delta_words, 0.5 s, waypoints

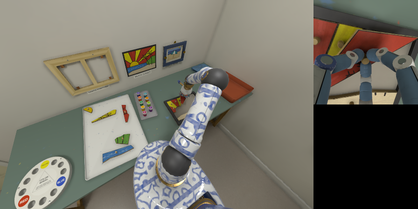R 248 706 683, 8 94 33, 99 -12 11, 8, tips 0 -12 146, 9 5 146, -12 7 146. Base. Head -29 51. Camera 801, 0 78 63, 100 0 0

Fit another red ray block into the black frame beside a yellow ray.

R right 20 down 30 away 8 tipnear 2 cw 5 tipright 2 close 8t499508496i496497497m508493495 B500500500
